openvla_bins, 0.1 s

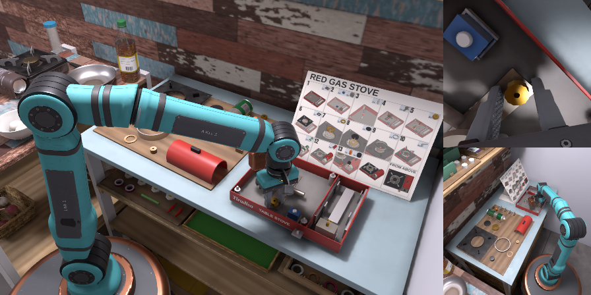R 155 158 1064, 1 77 64, -92 26 -30, 34. Camera 830, 0 -77 -64

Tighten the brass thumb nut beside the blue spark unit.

128 128 128 128 115 118 78
